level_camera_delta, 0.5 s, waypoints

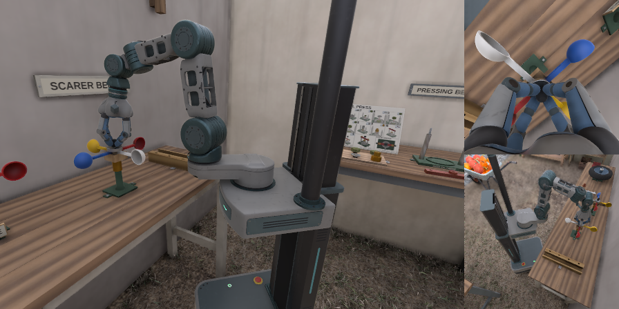R -418 246 799, -17 98 -6, -91 -13 40, 15, tips 0 -17 154, 17 0 155, 0 17 155, -17 0 155. Base. Camera 444, 1 33 94, 100 -4 0

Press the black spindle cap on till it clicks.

R499503500499500499486t500518489i470500479m499469479r530500480 B500500500
